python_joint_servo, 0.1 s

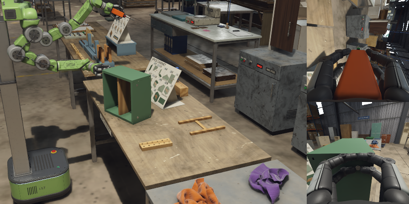R joints -5 -45 95 36 63 87 -21, 510 -400 277, 37 -93 1, -93 -37 1, 0, tips 18 -8 130, 18 5 130, -18 12 131, -18 -12 131. L joints 0 41 60 37 154 89 -25, 808 198 557, 89 0 -46, 46 3 89, 34, tips 19 26 146, 18 -24 146, -18 -25 146, -18 26 146. Torso joints 749. Base. Camera -62 -2569 988, 36 85 -39, 92 -39 0
right.servo_j([-0.091, -0.788, 1.664, 0.620, 1.097, 1.521, -0.373])
right.gripper.move(0.000)
right.move_thumb(0.018, -0.008, 0.130)
right.move_index(0.018, 0.005, 0.130)
right.move_middle(-0.018, 0.012, 0.131)
right.move_ring(-0.018, -0.012, 0.131)
left.servo_j([0.003, 0.708, 1.052, 0.638, 2.695, 1.545, -0.429])
left.gripper.move(0.034)
left.move_thumb(0.019, 0.026, 0.146)
left.move_index(0.018, -0.024, 0.146)
left.move_middle(-0.018, -0.025, 0.146)
left.move_ring(-0.018, 0.026, 0.146)
torso.move(0.749)
base.move(0.000, 0.000, 0.000)

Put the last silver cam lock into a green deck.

right.servo_j([-0.090, -0.790, 1.666, 0.621, 1.098, 1.520, -0.373])
right.gripper.move(0.020)
right.move_thumb(0.018, -0.020, 0.131)
right.move_index(0.018, 0.020, 0.131)
right.move_middle(-0.018, 0.019, 0.131)
right.move_ring(-0.018, -0.019, 0.131)
left.servo_j([0.003, 0.710, 1.054, 0.637, 2.694, 1.550, -0.430])
left.gripper.move(0.019)
left.move_thumb(0.018, -0.005, 0.132)
left.move_index(0.021, 0.019, 0.123)
left.move_middle(-0.015, 0.018, 0.123)
left.move_ring(-0.015, -0.018, 0.121)
